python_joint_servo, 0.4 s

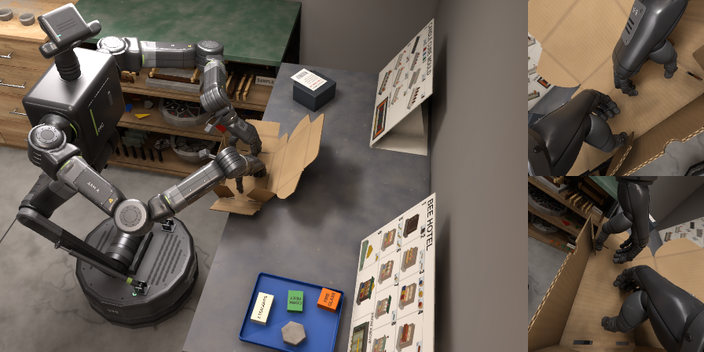R joints 72 23 -58 76 84 -74 -33, 554 -40 17, 1 1 -100, 23 97 1, 63, tips 15 6 124, 21 84 125, 4 85 125, -12 87 122, -28 88 109. L joints 82 27 -77 102 52 -89 69, 514 60 30, -10 0 -99, -99 2 10, 38, tips 16 -21 124, 21 -74 126, 4 -74 125, -12 -75 122, -27 -77 109. Torso joints 266. Base. Camera 872 -1065 1250, -16 64 -75, 97 23 -2
right.servo_j([1.249, 0.403, -1.014, 1.327, 1.465, -1.289, -0.582])
right.gripper.move(0.063)
right.move_thumb(0.015, 0.006, 0.124)
right.move_index(0.021, 0.084, 0.125)
right.move_middle(0.004, 0.085, 0.125)
right.move_ring(-0.012, 0.087, 0.122)
right.move_little(-0.028, 0.088, 0.109)
left.servo_j([1.429, 0.476, -1.340, 1.780, 0.906, -1.554, 1.207])
left.gripper.move(0.038)
left.move_thumb(0.016, -0.021, 0.124)
left.move_index(0.021, -0.074, 0.126)
left.move_middle(0.004, -0.074, 0.125)
left.move_ring(-0.012, -0.075, 0.122)
left.move_little(-0.027, -0.077, 0.109)
torso.move(0.266)
base.move(0.000, 0.000, 0.000)

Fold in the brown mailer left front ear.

right.servo_j([1.225, 0.409, -1.013, 1.326, 1.465, -1.269, -0.599])
right.gripper.move(0.062)
right.move_thumb(0.015, 0.009, 0.125)
right.move_index(0.021, 0.086, 0.125)
left.servo_j([1.355, 0.724, -1.220, 1.862, 0.915, -1.295, 1.101])
left.gripper.move(0.040)
left.move_thumb(0.017, -0.020, 0.124)
left.move_little(-0.028, -0.077, 0.109)
